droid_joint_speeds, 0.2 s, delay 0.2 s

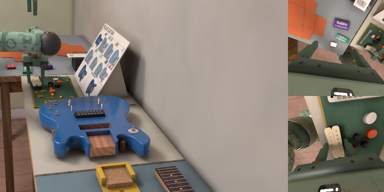R joints 100 20 -96 112 -126 102 -23, 415 -33 31, -1 0 -100, 100 -10 -1, 50. L joints 147 53 -111 94 163 -130 86, 490 320 292, 0 0 -100, 0 -100 0, 110. Torso joints 232. Base. Camera -8 -1820 627, 46 82 -34, 88 -47 7

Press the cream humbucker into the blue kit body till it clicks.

[0.01, 0.01, -0.01, 0.00, 0.01, -0.01, -0.05, 0.72, 0.00, 0.00, 0.00, 0.00, 0.00, 0.00, 0.00, 0.00, 0.000, 0.000, 0.000, 0.00]
